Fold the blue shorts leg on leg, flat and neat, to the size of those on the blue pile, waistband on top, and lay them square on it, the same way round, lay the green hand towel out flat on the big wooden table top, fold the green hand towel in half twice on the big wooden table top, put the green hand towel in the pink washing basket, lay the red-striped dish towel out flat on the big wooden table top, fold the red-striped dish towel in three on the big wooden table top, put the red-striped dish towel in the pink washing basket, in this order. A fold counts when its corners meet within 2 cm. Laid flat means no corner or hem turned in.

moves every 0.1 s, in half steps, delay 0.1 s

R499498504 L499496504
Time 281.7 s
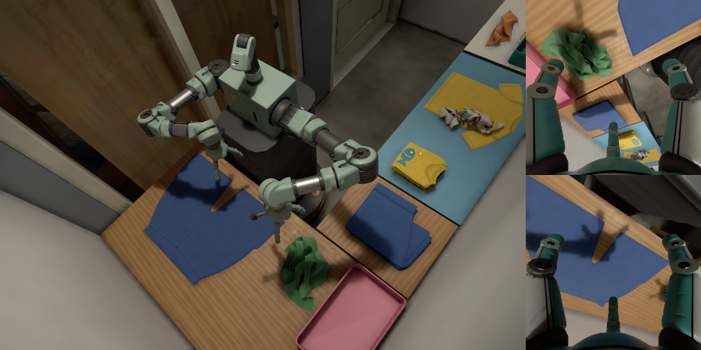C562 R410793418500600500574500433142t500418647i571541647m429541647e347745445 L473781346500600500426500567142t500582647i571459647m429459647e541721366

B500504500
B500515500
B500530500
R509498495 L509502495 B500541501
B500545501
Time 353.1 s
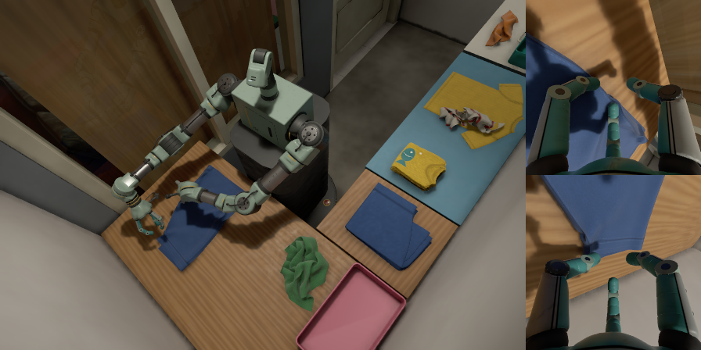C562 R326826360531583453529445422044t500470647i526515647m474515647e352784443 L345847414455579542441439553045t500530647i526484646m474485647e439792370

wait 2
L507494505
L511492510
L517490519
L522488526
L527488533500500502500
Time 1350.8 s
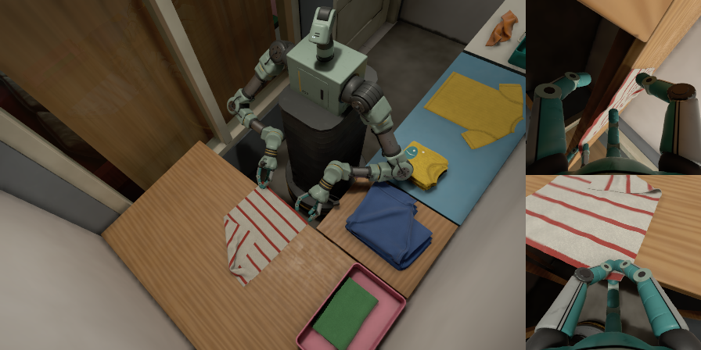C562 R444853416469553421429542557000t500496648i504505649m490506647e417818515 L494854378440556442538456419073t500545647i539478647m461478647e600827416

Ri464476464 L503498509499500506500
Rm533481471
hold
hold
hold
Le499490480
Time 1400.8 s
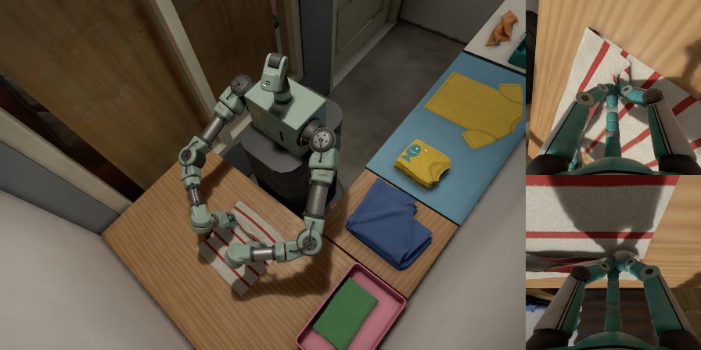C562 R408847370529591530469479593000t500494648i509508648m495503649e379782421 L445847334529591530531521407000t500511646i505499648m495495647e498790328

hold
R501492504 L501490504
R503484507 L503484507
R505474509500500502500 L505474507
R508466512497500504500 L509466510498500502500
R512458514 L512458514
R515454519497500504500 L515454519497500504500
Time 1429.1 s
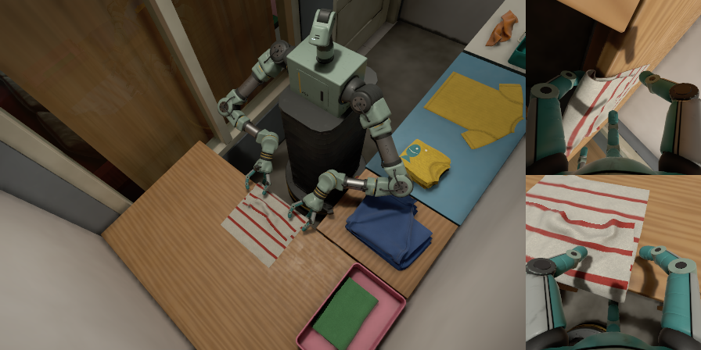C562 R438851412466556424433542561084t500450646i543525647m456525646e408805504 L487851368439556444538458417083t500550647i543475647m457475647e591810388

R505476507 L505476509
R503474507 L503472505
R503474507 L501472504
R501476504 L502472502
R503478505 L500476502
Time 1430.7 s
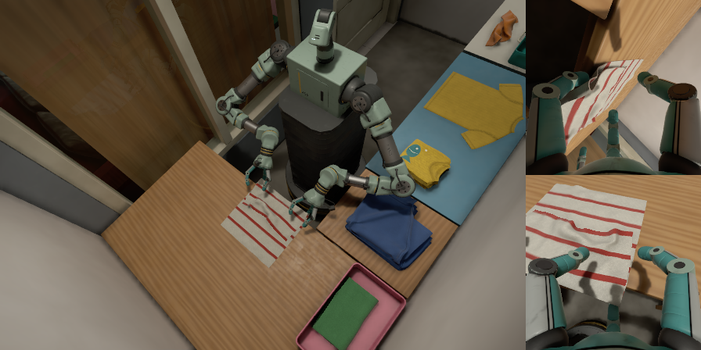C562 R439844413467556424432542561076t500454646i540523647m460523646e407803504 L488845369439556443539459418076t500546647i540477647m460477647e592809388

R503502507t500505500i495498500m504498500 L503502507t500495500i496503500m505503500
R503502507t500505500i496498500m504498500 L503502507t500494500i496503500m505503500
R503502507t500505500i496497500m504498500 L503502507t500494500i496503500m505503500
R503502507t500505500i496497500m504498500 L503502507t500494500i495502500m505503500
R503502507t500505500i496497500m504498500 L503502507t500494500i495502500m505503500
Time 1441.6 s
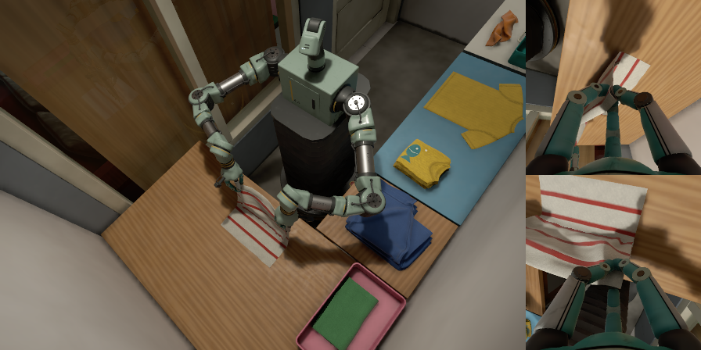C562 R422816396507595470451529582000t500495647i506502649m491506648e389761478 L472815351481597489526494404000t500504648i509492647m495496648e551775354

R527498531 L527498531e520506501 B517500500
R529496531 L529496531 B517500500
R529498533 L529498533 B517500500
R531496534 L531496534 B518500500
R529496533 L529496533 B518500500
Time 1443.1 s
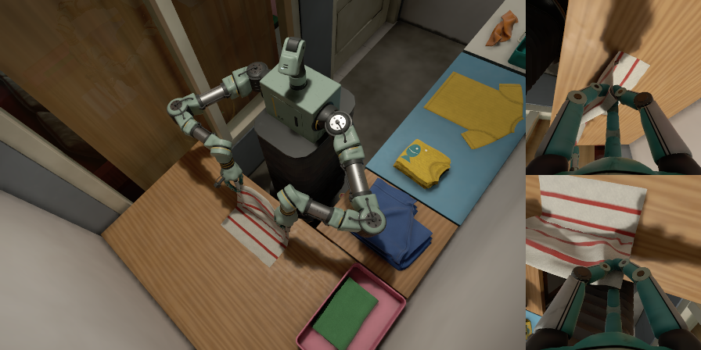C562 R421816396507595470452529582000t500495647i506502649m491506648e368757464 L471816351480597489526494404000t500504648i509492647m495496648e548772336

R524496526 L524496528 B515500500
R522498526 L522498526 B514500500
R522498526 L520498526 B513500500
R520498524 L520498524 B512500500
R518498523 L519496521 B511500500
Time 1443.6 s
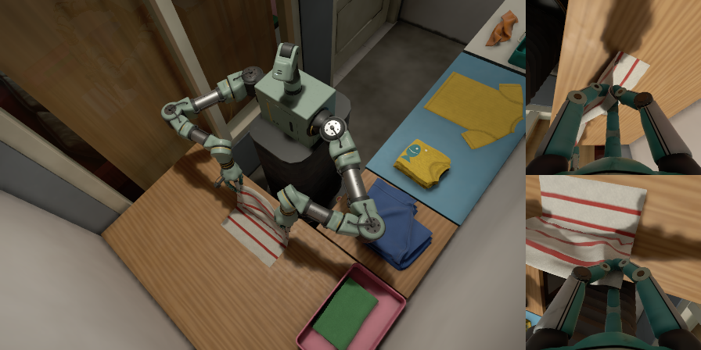C562 R421816396507595470452529582000t500495647i506502649m491506648e363756458 L471816351481597489526494404000t500504648i509492647m495496648e547771331

R517498521 L517496521 B510500500
R515498519 L515496519 B509500500
R513496516 L513496516 B508500500
R512496514 L512496514 B507500500
R510498512 L510498514 B506500500
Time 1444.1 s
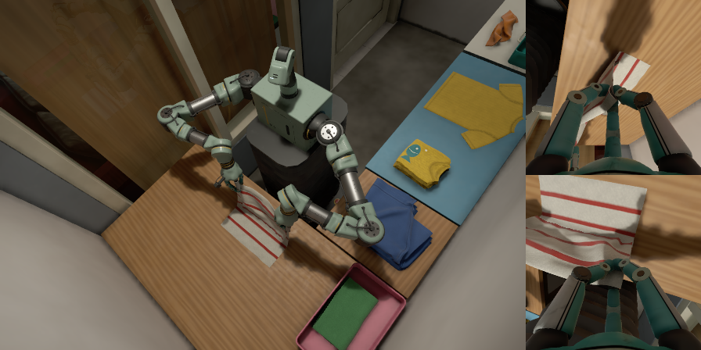C562 R421816396507595470452529582000t500495647i506502649m491506648e361756455 L472816351481597489526494404000t500504648i509492647m495496648e546770329

R508498512 L508498512 B504500500
R507498509 L505498509 B503500500
L505496507
hold
R501498504
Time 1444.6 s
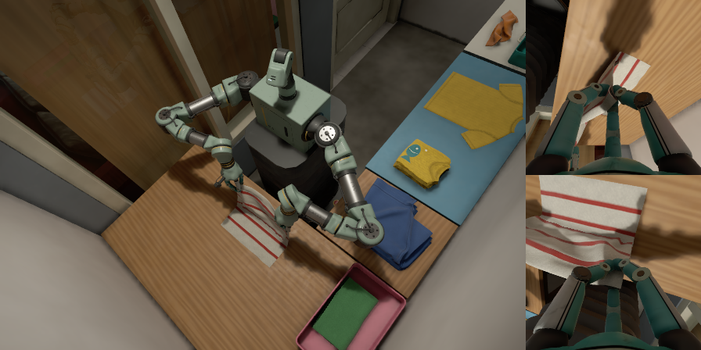C562 R422816396507595470452529582000t500495647i506502649m491506648e360755453 L472816351481598489526494404000t500504648i509492647m495496648e545770328

hold
hold
hold
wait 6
R502500502500500498500 L504500503500500498500
R501502504503500496500 L506502503503500496500
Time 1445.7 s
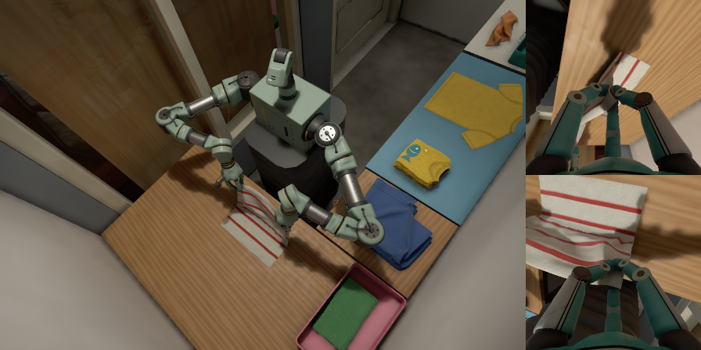C562 R422816397507595470452529582000t500495647i506502649m491506648e360755453 L472816351481598489526494404000t500504648i509492647m495496648e545770328

R503506505505500495500 L510506504505500495500
R503508505507500493500 L509508506507500493500
R504512503508500491500 L509510506510498491500
R502514502510500489500 L506514503512498492500
R500516502510500489500 L502516502512500490500
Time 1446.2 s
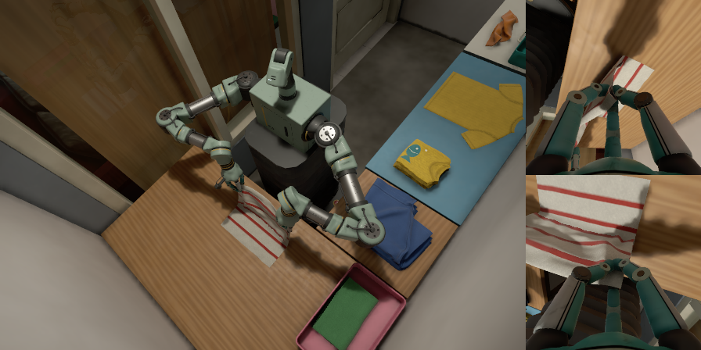C562 R423818397512596474453528584000t500495647i506502649m491506648e359758454 L474818351485599494526498404000t500504648i509492647m495496648e546770328

R500514500512500490500 L500516500512500490500
R498512500512500490500 L498512500512500490500
R496510497512500490500 L494508497512500490500
R491508492512500490500 L489506492512500490500
R484506485512500490500 L484504485512500490500
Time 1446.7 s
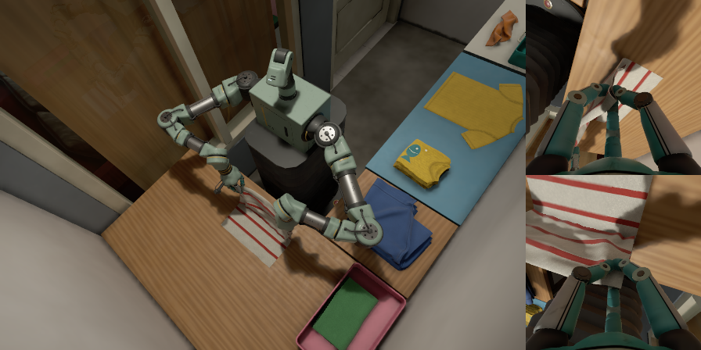C562 R422821397519597483455524586000t500495647i506502649m491506648e359761454 L474821351493600503526505404000t500504648i509492647m495496648e543772327

R481506481512500490500 L481504481512500490500
R479506478512500490500 L479504480512500490500
R479508480510500488500 L479508478510500489500
R479510480510500488500 L479510478510500489500
R479514480510500489500 L479514480510500489500
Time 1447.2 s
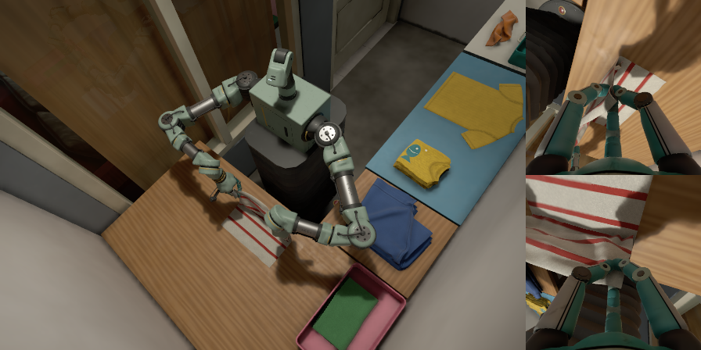C562 R418823392527596492457520588000t500495647i506502649m491506648e360763453 L470823346501599512527512405000t500504648i509492647m495496648e537772326

R479516478512500490500 L479516480512500490500
R481518479512500490500 L479518478512500490500
R481520479512500490500 L479518478512500490500
R479520480512500490500 L479518478510500489500
R481518481510500491500 L481518481510500489500
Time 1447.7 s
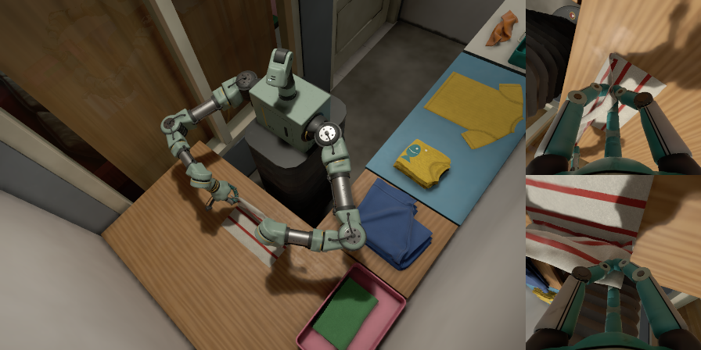C562 R414828387535594501458515590000t500495647i506502649m491506648e362767449 L465827341509597522528518406000t500504648i509492647m495496648e530774326

R488512488507500493500 L488512488
hold
L500498502
hold
hold
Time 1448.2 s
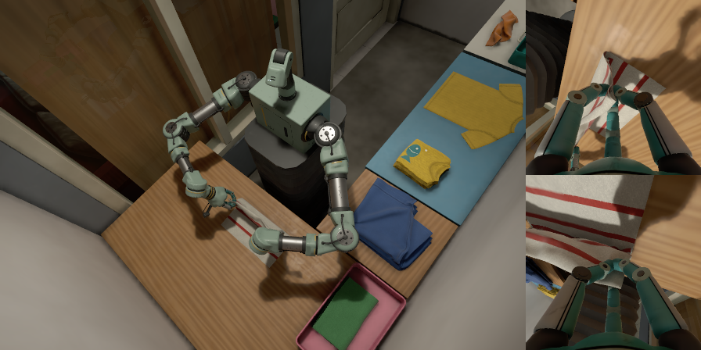C562 R412830385539592505459513590000t500495647i506502649m491506648e363768447 L463830339512596525529521407000t500504648i509492647m495496648e527775326

hold
R496498499 L496498497502500498500
R493500495502500498500 L493500495503500496500
R489502490505500497500 L489502490505500495500
R486504487507500493500 L486504487507502495500
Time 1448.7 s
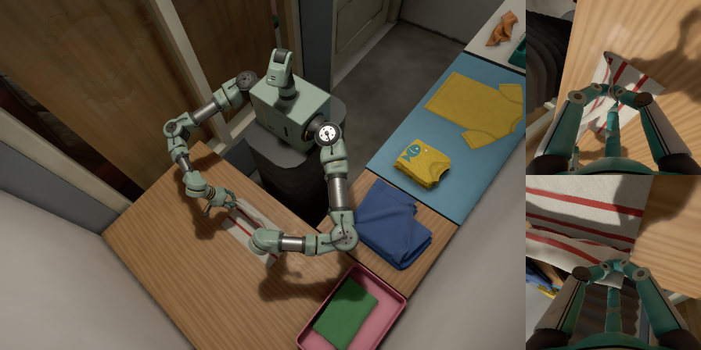C562 R411830384539592505459512590000t500495647i506502649m491506648e364769447 L463830338513596526530521407000t500504648i509492647m495496648e525775325

R481506483507500493500 L483506483507502493500
R479508480507500493500 L481508481508500491500
R479512480509500493500e520522475 L479510482510500491500
R481514483510500491500e523528473 L481512481510500491500
R481516483507502493500e523530471 L481514481507500493500
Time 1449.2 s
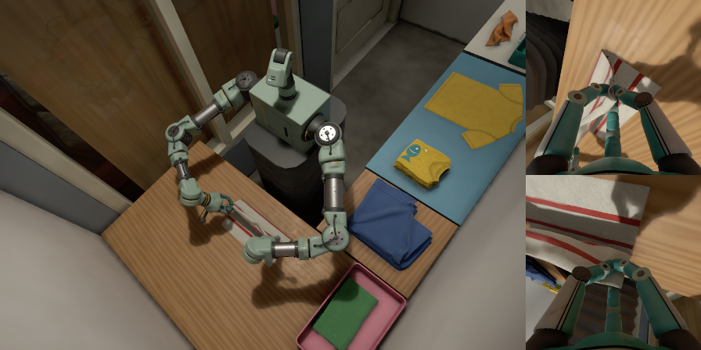C562 R408832380543590510459509591000t500495647i506502649m491506648e366770443 L459832335518593531530525408000t500504648i509492647m495496648e518775326

R483516483505500495500e525532472 L483516481505500493500
R483518483505500497500e527530472 L483518483505500495500
R485520483505500497500e529530470 L484522485505500495500
R484524485505500495500e529526470 L484524485505500497500
R486526486505500495500e532526469 L486524486503500496500
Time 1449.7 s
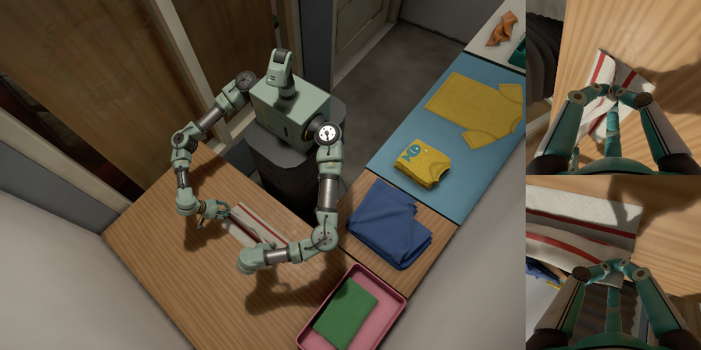C562 R403837375548587515460506591000t500495647i506502649m491506648e372778437 L455837330523590537532529410000t500504648i509493647m495496648e509778327

R486526487505500497500e534528469 L486524487503500496500
R488524488505500497500e536526468 L488524490503500494500
R489524490505500497500e538524468 L488526490505500495500
R489526492e536522466 L489526490
R491526492503500496500e538518468 L491524492503500496500
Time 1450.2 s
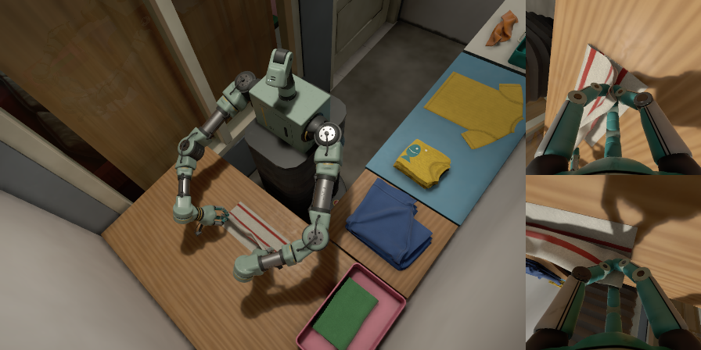C562 R401843372551584518460504592000t500495647i506502649m491506648e379783431 L452843327526588540533531411000t500504648i509493647m495496648e501781330

R493524495503500496500e538518468 L493522495502500498500
R496518497e533516471 L496518497502500498500
R498512500e528514476 L498512498
R500506502502500500500e523506484 L500506502500500498500
L500500502
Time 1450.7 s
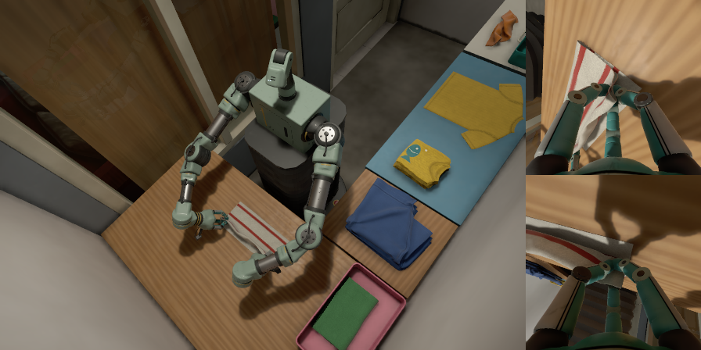C562 R399848370552583520460503592000t500495647i506502649m491506648e384787427 L451848325528586542533532411000t500504648i509493647m495496648e497783332

hold
hold
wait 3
R501494506
hold
hold
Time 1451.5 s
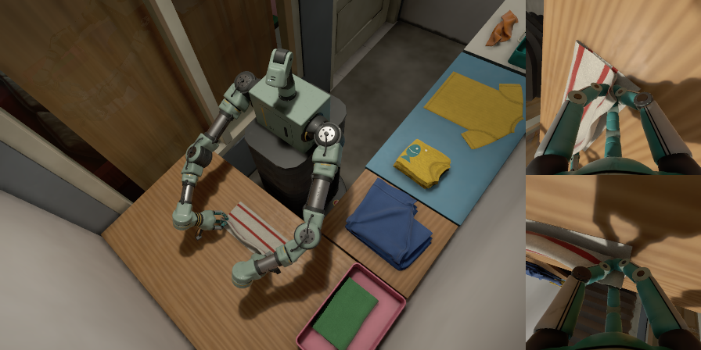C562 R399848370552583521460502592000t500495647i506502649m491506648e384786427 L451848325528586542534532411000t500504648i509493647m495496648e496784332

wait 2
Ri463480465m536478468 Li467522470m534520467
Rt500519486i473486476m527484478 Lt500481486i475517480m524515478
Rt500499496i495499492m507495492 Lt500503496i494506493m504503492
Rt500487499i512508498m492504498 Lt500515499i508497499m488494498
Rt500483500i514510499m490505499 Lt500518500i510495500m486491500
Rt500483501i515511500m489506500 Lt500517501i511494502m485489502
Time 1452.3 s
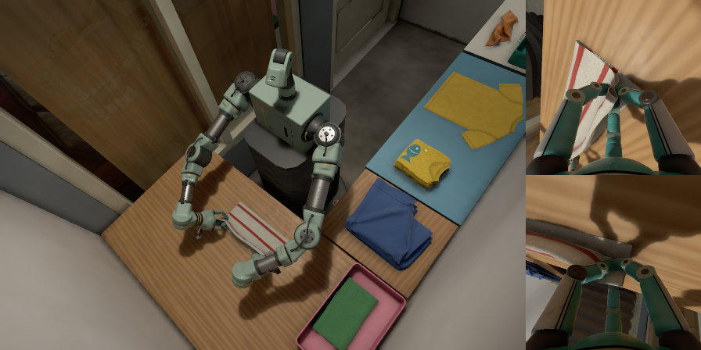C562 R399848371552583521460502592008t500488645i510504645m488507646e384786427 L451848325528586542534532411008t500512646i512493645m491495644e496784332

Rt500492501i508505501m494503501 Lt500507500i506497501m492495501
Rt500499500i502501500 Lt500501500m498499501
Lt500498500m501501500
Li499500500
Rt500501500m501500500 L499496504
R500496500498500500500 L498494502500500502500
R496496497496500501500 L494492497497500504500
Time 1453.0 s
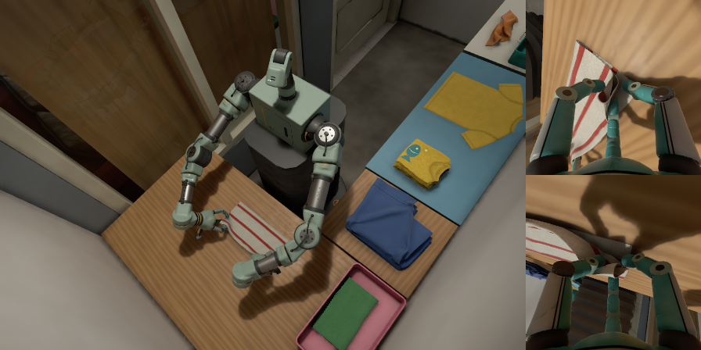C562 R399848371552583521460502592029t500478646i520511646m481511647e384786427 L451848325528586542534532411028t500522647i519489647m481489646e496784332

R493494491493500505500e512504490 L489492492495500507500
R488494488491500507500e512504490 L484492487492500509500
R485494483488500508500e514504490 L483494483488500510500
R481494483488500510500e512498490 L481494481488500510500
R481494483488500512500e510500491 L481494481486500512500
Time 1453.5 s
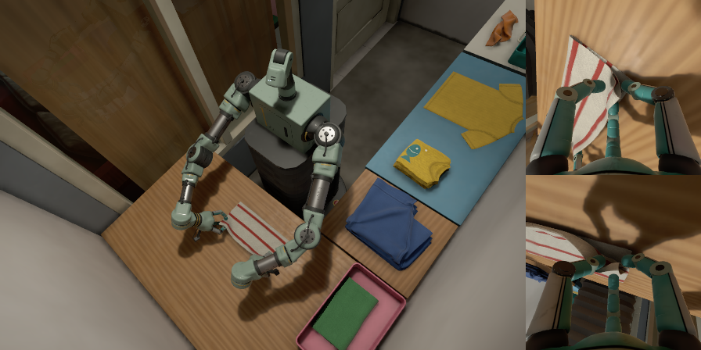C562 R396847367549586516460506591028t500478646i519511646m481511647e385787426 L448847322523590538532530410028t500522647i519489647m481489646e496783332

R481494483488500512500e509500495 L481492481486500512500
R483494483486500512500e507506497 L481492481486500512500
R485492483486500512500e506508499 L483490481486500512500
R486490486486500512500e504510503 L484490485486500512500
R486486487486502512500e499508506 L486486487486500512500
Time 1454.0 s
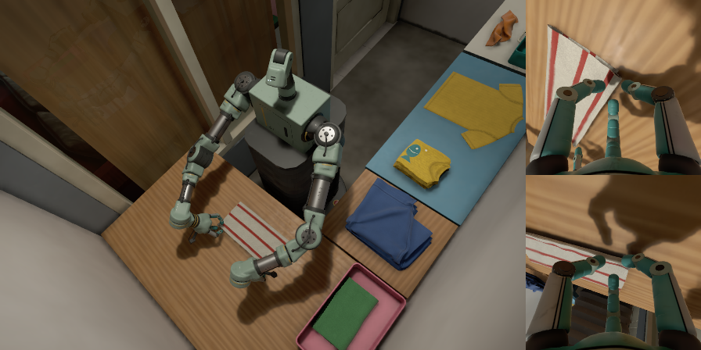C562 R392847362541591507459511590028t500478646i519511646m481511647e385789427 L443846316515595528529523407028t500522647i519489647m481489646e498783331

R488480490486502512500 L488482488488500512500
R487476492486500512500 L488476490488500512500
R489472494486500512500 L491474494488500512500
R494470497488500512500 L494470497486500512500
R498466500488500512500 L498466500486498512500
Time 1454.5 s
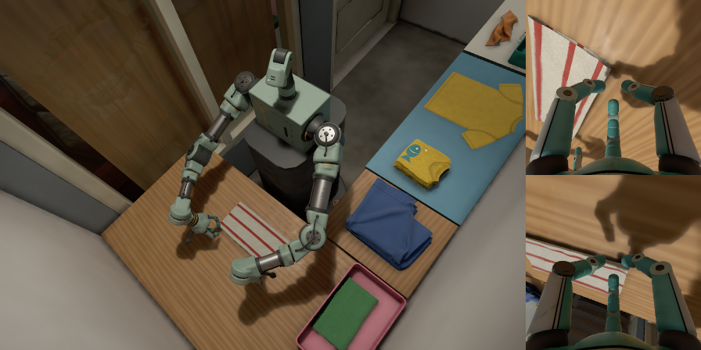C562 R389843359533594497458517589028t500478646i519511646m481511647e382790431 L440843313507598519527517405028t500522647i519489647m481489646e502782330

R502464502488500512500 L500464502486500512500
R501464504488500512500 L501464504488500512500
R501466506488500510500 L503466507490500511500
R503472507491500507500 L503470505493500507500
R501478506493500505500 L501476504495500505500
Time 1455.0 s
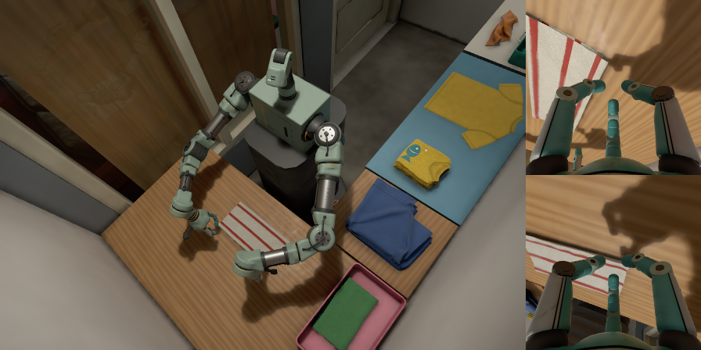C562 R389837358525596490456521588028t500478646i519511646m481511647e378789435 L440837313499599510527510404028t500522647i519489647m481489646e508781328

R501486504
L501492504498500502500
L502496502
hold
hold
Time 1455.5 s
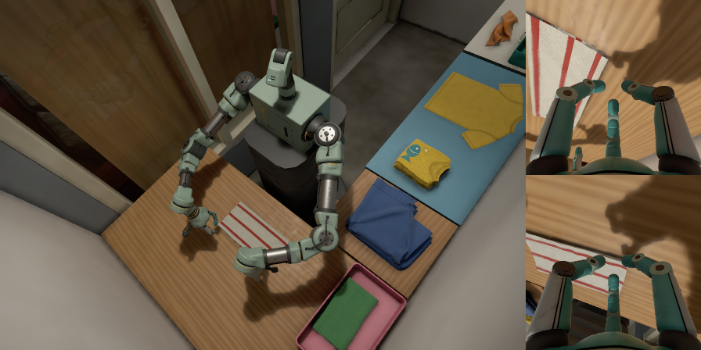C562 R389834359523596487456522587028t500478646i519511646m481511647e377789436 L440834313496600508526508404028t500522647i519489647m481489646e510779327

R503496505500506500500t500495500i504502500m496502500 L499496508500504500500t500504500i504498500m496498500
R507496505502512500500t500487500i511506500m488506500 L497496516500510500500t500513500i512494500m489494500
R515498509504520501500t500479500i518510500m482510500 L494496525500518500500t500520500i518490500m482490500
R518498511504526501500t500482500i516510500m483509500 L492498533498524500500t500518500i517490500m483490500
R522498514506532501500 L491498539498528500500
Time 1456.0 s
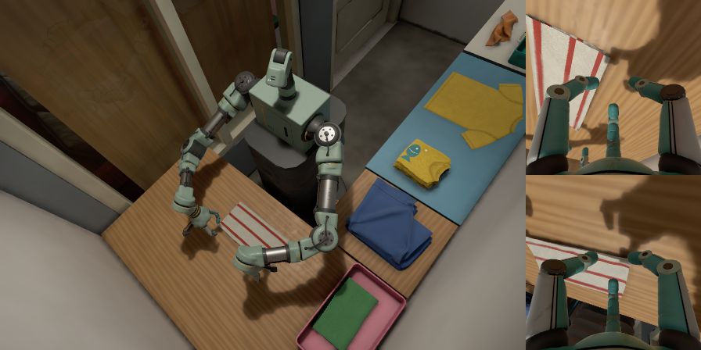C562 R390834359521597487465520591063t500459647i534519647m466519647e376789437 L439834316497600508518508402063t500540647i534481647m466481647e510780328

R524498516506538501500i505503500m495503500 L491498543498534502500m495497500
R526498516506540501500 L490498545498536502500i502499500e487520508
R526498516506542501500 L492498545498538502500e487520508
R526498516508542501500 L495498544498536500500e485516508
R526498515508542501500 L495498542498536500500e487510506
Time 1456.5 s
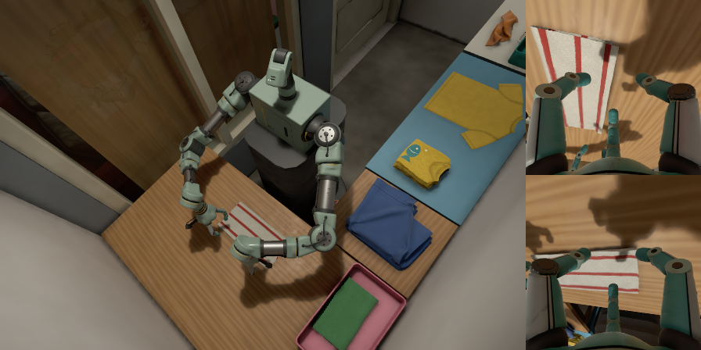C562 R396834362516598485494516599073t500455646i539522647m461522647e374789440 L437834325498600507491506401073t500545647i539478647m461478647e508783329

R526498515508542501500 L495498540498536502500
R524500516506542501500 L495500540498538502500
R522500516506542499500 L498500538498538502500
R522500516508540499500 L500502536498538500500
R522500516508540501500 L500502535498536500500
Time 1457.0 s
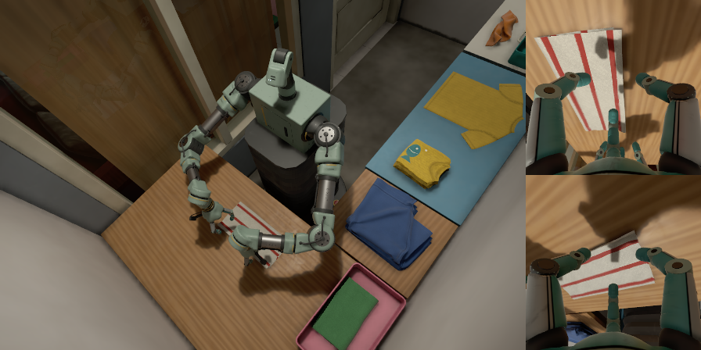C562 R400835365511598487525510596073t500455646i539522647m461522647e373787440 L437835333499600505464505407073t500545647i539478647m461478647e507785329

R522500516508542501500 L503502533498536500500
R522502516508542501500 L503500531498536502500
R520502515508542501500 L505502529498538502500
R519502517508542501500 L508502528498538502500
R519502517506542501500 L510502526498536500500
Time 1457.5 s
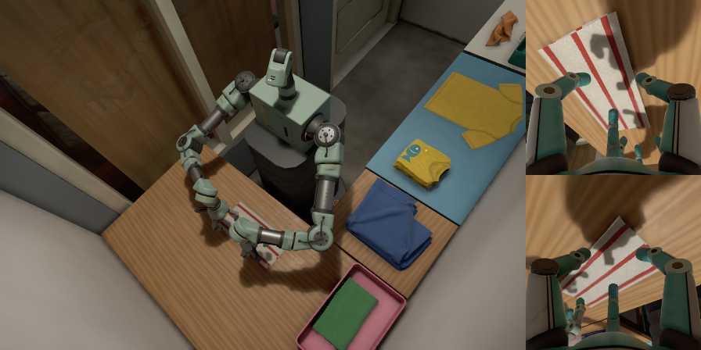C562 R405836368506599490554505584073t500455646i539522647m461522647e373784438 L437836339500600504439503421073t500545647i539478647m461478647e507787330

R519502517506542501500 L510502524498536500500
R517504517508540501500 L512504522498536500500
R519506519508540501500 L515506521498538502500
R519508519508542501500 L517508519498536502500
R519512519508542501500 L519512519498536502500
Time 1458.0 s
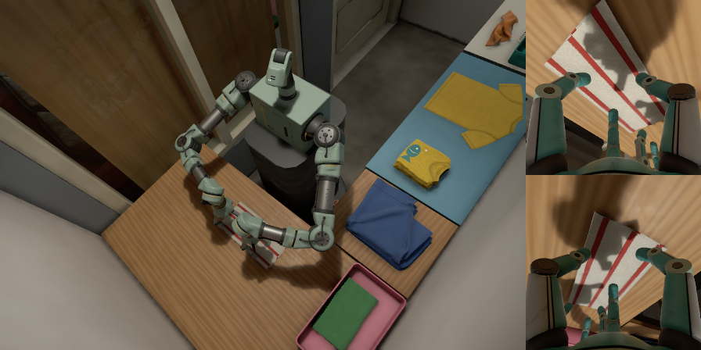C562 R409838372502600494577502564073t500455646i539522647m461522647e373781437 L440837343500600502420501440073t500545647i539478647m461478647e508789331

R519516519506542501500 L519516521498536500500
R517524519506542501500e509512493 L517524521498538500500e510536514
R515530517506540501500 L515530519498536500500e509544518
R510536512506534501500 L510536514498530502500e507546519
R507538507506526501500 L507538509498524502500
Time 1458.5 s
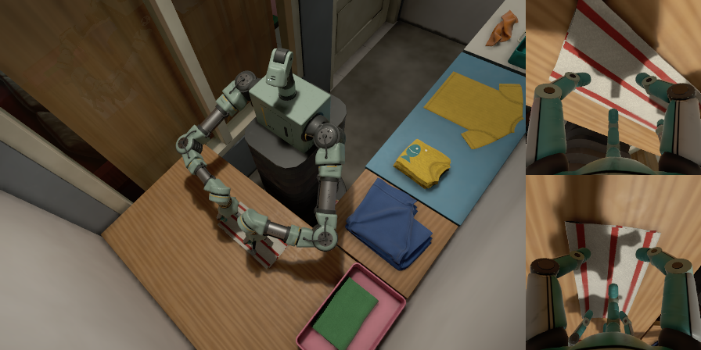C562 R412843375500600498593500537073t500455646i539522647m461522647e374782436 L444843347500600500407501464073t500545647i539478647m461478647e511796334

R503540505504516501500 L501540504500514500500
R501536504 L501538504
R499526504 L500524502
hold
L500500502
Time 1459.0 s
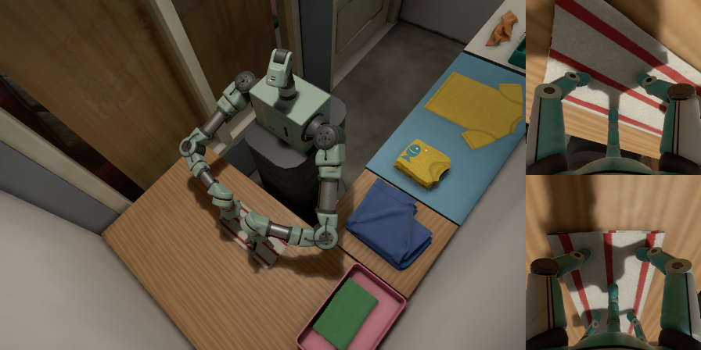C562 R412851376500600500595500530073t500455646i539522647m461522647e376787436 L444851347501600500405501470073t500545647i539478647m461478647e512802336

hold
hold
hold
hold
R500498500
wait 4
R500502502 L502500502
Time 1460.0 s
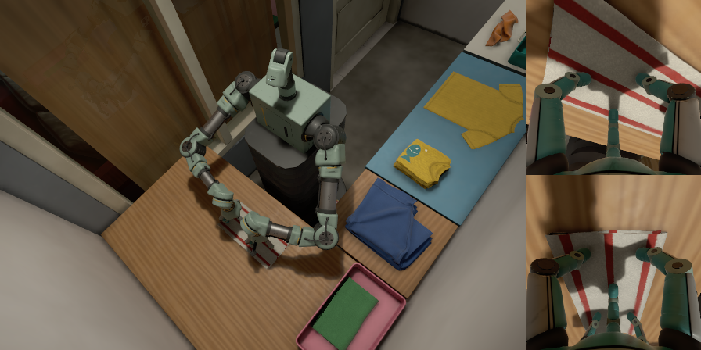C562 R412851375500600500595500531073t500455646i539522647m461522647e376787436 L444851347500600500405501470073t500545647i539478647m461478647e512802336

R500506502 L502504502
R502510502 L502506502
R502510502 L500506502
R502510502 L500506502
R499510504 L500508502
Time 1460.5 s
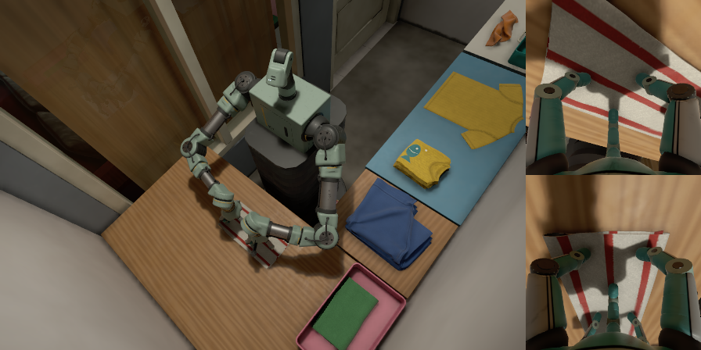C562 R412852375500600500595500531073t500455646i539522646m462522647e377788436 L444852347500600500405500470073t500544647i539477647m461477647e512803337

R499508504m499501500 Lt500501500
hold
Ri500501501
R500506502
hold
Rm499501500 Lt500502500
Rt500500501
Rm499502501
R498506502498496500500 L501506504500496502500
R496506501498492500500 L503506507500492502500i501501501
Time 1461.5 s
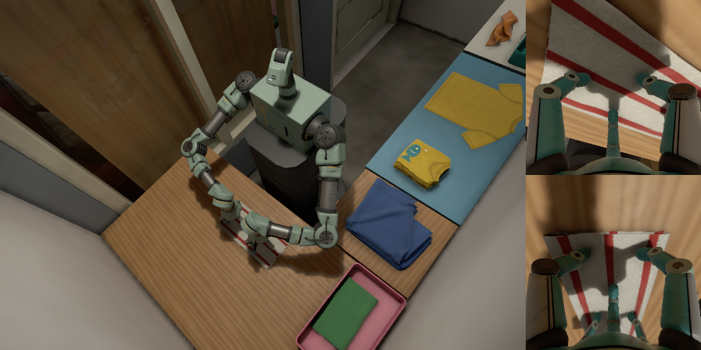C562 R412852375500600500595500531074t500455647i539523646m462523647e377788435 L444852347500600500405500469074t500545646i539477646m461477646e512803337

R492506497498488500500m498501500 L505506509500490502500t500502501
R491508494500486500500t500499500 L505506509500488500500m499502501
R489506490500484500500i500498501 L507506509500486500500i499499501
R488506490500484500500t500498500 L507506509502482500500i498498501m497501501
R488506488500482500500i500497501 L506506511502482500500t500499500m496501501
